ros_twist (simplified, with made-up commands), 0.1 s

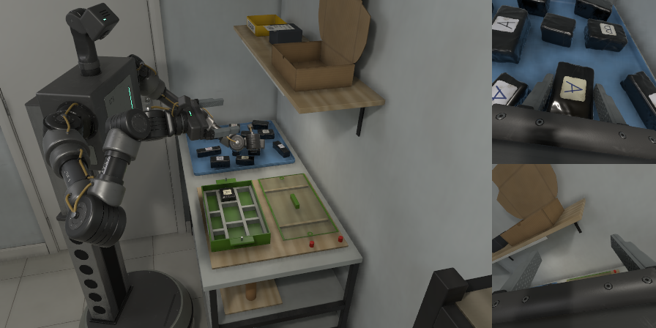R 536 -200 1435, 84 53 -7, 50 -82 -27, 110. L 526 615 862, -6 82 -57, 100 7 0, 63. Base. Camera 719 -1170 1919, -11 83 -55, 99 13 0

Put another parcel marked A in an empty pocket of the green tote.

right_twist: {linear: {x: 0.000, y: 0.000, z: 0.000}, angular: {x: 0.00, y: 0.00, z: 0.00}}
right_gripper: {position: 0.110}
left_twist: {linear: {x: 0.002, y: 0.001, z: 0.046}, angular: {x: 0.00, y: 0.00, z: 0.00}}
left_gripper: {position: 0.054}
cmd_vel: {linear: {x: 0.000, y: 0.000}, angular: {z: 0.00}}
